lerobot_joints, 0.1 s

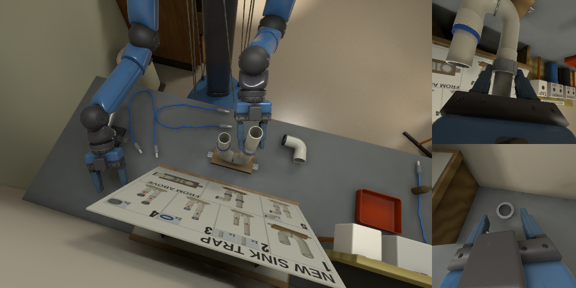R joints 23 22 73 25 -51 -34, 701 -398 73, 77 4 -64, 5 -100 0, 70. L joints -25 14 107 -18 -75 20, 627 37 191, 76 -3 -65, 4 100 0, 49. Torso joints 732. Base. Camera 850 -79 767, -37 3 -93, 6 100 0
{"right_j1.pos": 23.0, "right_j2.pos": 22.0, "right_j3.pos": 73.2, "right_j4.pos": 25.5, "right_j5.pos": -51.1, "right_j6.pos": -34.3, "right_grip.pos": 74, "left_j1.pos": -24.5, "left_j2.pos": 14.2, "left_j3.pos": 106.9, "left_j4.pos": -17.6, "left_j5.pos": -74.7, "left_j6.pos": 19.9, "left_grip.pos": 53, "t1.pos": 732.3, "forward.pos": 0.0, "left.pos": 0.0, "turn_left.pos": 0.0}

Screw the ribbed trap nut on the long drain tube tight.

{"right_j1.pos": 23.0, "right_j2.pos": 22.1, "right_j3.pos": 72.9, "right_j4.pos": 25.5, "right_j5.pos": -51.0, "right_j6.pos": -34.3, "right_grip.pos": 74, "left_j1.pos": -16.4, "left_j2.pos": 12.8, "left_j3.pos": 108.6, "left_j4.pos": 4.6, "left_j5.pos": -71.7, "left_j6.pos": -5.0, "left_grip.pos": 44, "t1.pos": 732.2, "forward.pos": 0.0, "left.pos": 0.0, "turn_left.pos": 0.0}
